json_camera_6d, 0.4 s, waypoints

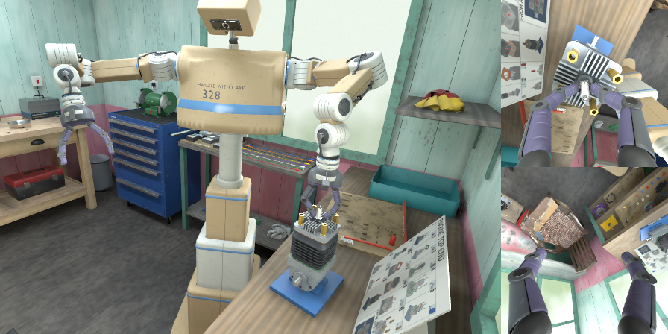R -492 -37 870, 25 97 1, 95 -25 18, 120, tips 0 -68 146, 0 68 147. L 200 136 834, -5 93 36, -98 -12 18, 18, tips 0 17 144, 0 -18 145. Base. Camera 1519, 6 -93 -36
{"right": {"position": [-0.492, -0.037, 0.870], "rotation": [-0.175, 0.032, 0.984, 0.953, -0.247, 0.178], "gripper": 0.120, "thumb": [0.000, -0.068, 0.146], "index": [0.000, 0.068, 0.147]}, "left": {"position": [0.200, 0.136, 0.834], "rotation": [-0.212, 0.342, -0.916, -0.976, -0.124, 0.180], "gripper": 0.018, "thumb": [0.000, 0.017, 0.144], "index": [0.000, -0.018, 0.145]}, "base": [0.000, 0.000, 0.000]}

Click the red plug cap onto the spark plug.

{"right": {"position": [-0.492, -0.038, 0.871], "rotation": [-0.175, 0.033, 0.984, 0.953, -0.246, 0.178], "gripper": 0.120, "thumb": [0.000, -0.068, 0.146], "index": [0.000, 0.067, 0.147]}, "left": {"position": [0.221, 0.082, 0.814], "rotation": [-0.174, 0.343, -0.923, -0.983, -0.110, 0.144], "gripper": 0.029, "thumb": [0.000, 0.022, 0.146], "index": [0.000, -0.022, 0.146]}, "base": [0.000, 0.000, 0.000]}
